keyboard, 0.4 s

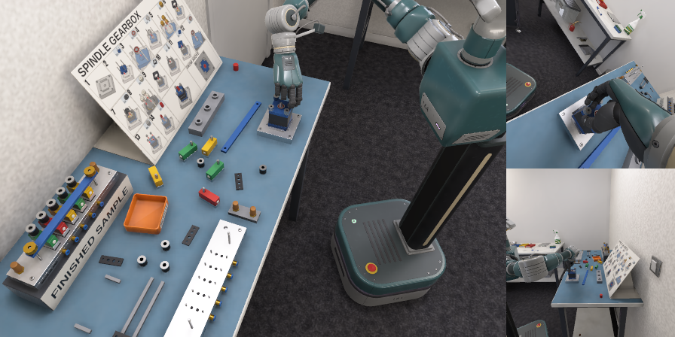R 114 810 884, 1 100 -1, 16 -1 -99, 21, tips 15 29 125, 24 64 125, 6 65 125, -10 40 64, -22 40 57. Base. Camera 915, 0 79 61, 100 0 0

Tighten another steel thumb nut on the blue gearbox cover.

> a1 q40 j1 x1 ring 0 0 1 little 1 0 1
